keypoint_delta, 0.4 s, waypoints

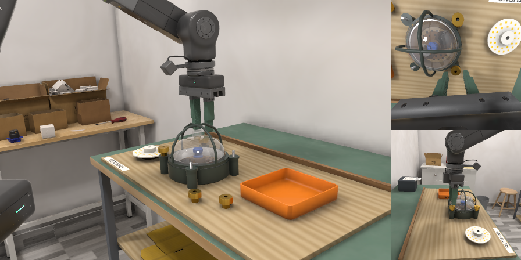R 8 198 832, 0 100 -1, -67 0 75, 31. Camera 298, -1 24 97, 100 5 0

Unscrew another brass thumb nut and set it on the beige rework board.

R500522498501500503500500503
